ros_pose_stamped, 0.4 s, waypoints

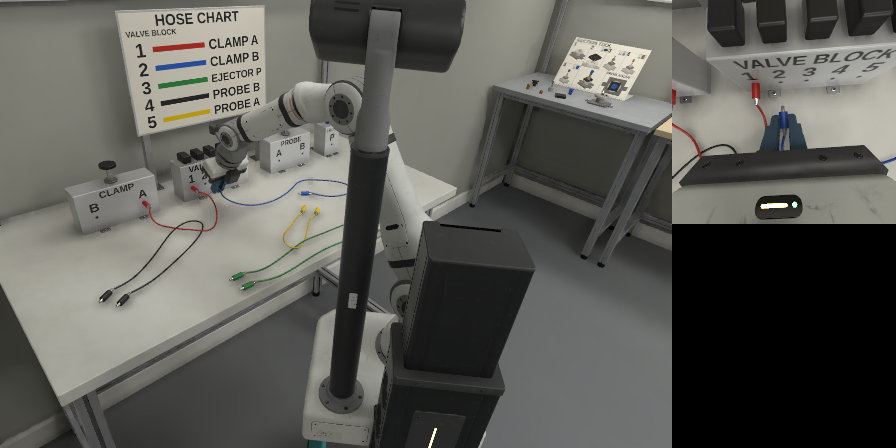R 433 544 916, 32 38 -86, 76 -64 0, 12. Base. Camera -629 168 1513, 84 3 -54, 8 -99 7
pose: {position: {x: 0.4326, y: 0.5444, z: 0.9158}, orientation: {x: -0.876, y: -0.407, z: -0.236, w: 0.110}}
gripper: {position: 0.0116}
base: {forward: 0.0000, left: 0.0000, turn_left: 0.000}

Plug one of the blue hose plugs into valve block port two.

pose: {position: {x: 0.4447, y: 0.5612, z: 0.9088}, orientation: {x: -0.877, y: -0.404, z: -0.238, w: 0.107}}
gripper: {position: 0.0003}
